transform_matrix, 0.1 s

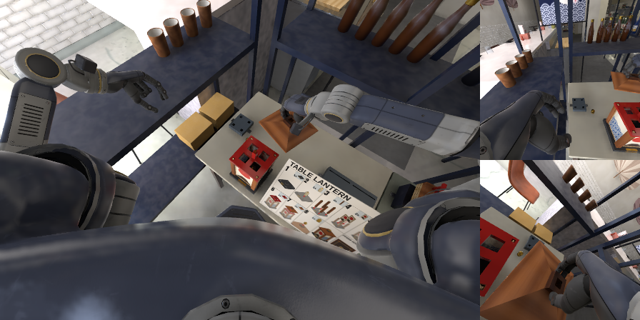R 487 -131 308, 15 -15 -98, 73 68 1, 34, tips 15 23 124, 23 71 125, 6 71 125, -10 42 56, -22 42 51. L 423 320 402, -9 -50 -86, -98 17 0, 40, tips 15 -19 125, 24 -75 126, 6 -74 125, -10 -41 66, -21 -39 60. Base. Head 8 67. Camera 91 9 806, 38 5 -92, 14 -99 0
right matrix: -0.668 0.730 0.147 0.487 0.714 0.684 -0.149 -0.131 -0.209 0.006 -0.978 0.308; gripper: 0.034; thumb: 0.015 0.023 0.124; index: 0.023 0.071 0.125; middle: 0.006 0.071 0.125; ring: -0.010 0.042 0.056; little: -0.022 0.042 0.051
left matrix: -0.151 -0.985 -0.087 0.423 -0.851 0.174 -0.495 0.320 0.503 -0.001 -0.865 0.402; gripper: 0.040; thumb: 0.015 -0.019 0.125; index: 0.024 -0.075 0.126; middle: 0.006 -0.074 0.125; ring: -0.010 -0.041 0.066; little: -0.021 -0.039 0.060
base: 0.000 0.000 0.000
head: 0.137 1.171

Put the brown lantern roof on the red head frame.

right matrix: -0.710 0.687 0.155 0.458 0.672 0.727 -0.140 -0.100 -0.209 0.005 -0.978 0.338; gripper: 0.019; thumb: 0.016 0.035 0.122; index: 0.023 0.064 0.124; middle: 0.006 0.066 0.124; little: -0.021 0.041 0.052
left matrix: -0.151 -0.985 -0.086 0.423 -0.851 0.174 -0.495 0.320 0.503 -0.001 -0.865 0.403; ring: -0.010 -0.041 0.065; little: -0.022 -0.039 0.059
base: 0.000 0.000 0.001
